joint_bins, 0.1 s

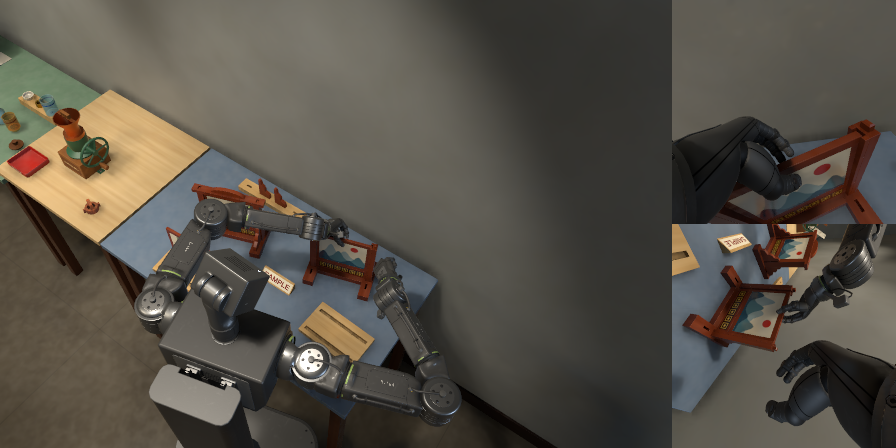R joints 98 91 -99 136 48 -42 -14, 480 -317 1099, 66 -39 -64, 51 86 0, 31, tips 12 17 104, 20 61 105, 5 61 105, -8 34 56, -18 32 50. L joints 90 7 -100 81 53 -57 103, 591 -123 1018, 2 -41 -91, -99 -11 3, 22, tips 13 -20 104, 20 -54 105, 5 -54 105, -8 -35 49, -18 -34 45. Torso joints 771. Base. Camera -416 -392 2523, 57 17 -81, 33 -94 4

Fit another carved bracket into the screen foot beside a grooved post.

131 124 132 129 136 125 124 98 128 128 128 128 128 128 128 128 128 128 128 128 128 128 128 130 130 130 130 130 127 127 95 128 128 128 128 128 128 128 128 128 128 128 128 128 128 128 128 128 128 128
